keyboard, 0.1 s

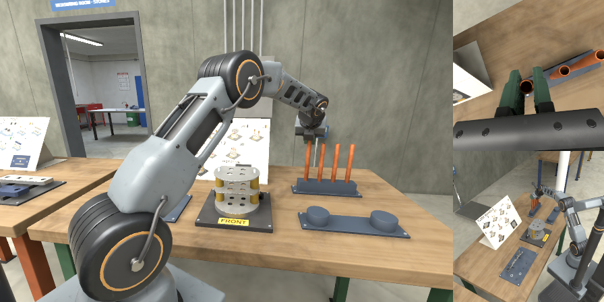R 308 175 748, 29 72 63, 91 0 -42, 15. Base. Camera 392, 0 28 96, 100 1 0

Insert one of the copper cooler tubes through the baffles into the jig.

> a11 r18 s4 q1 x15
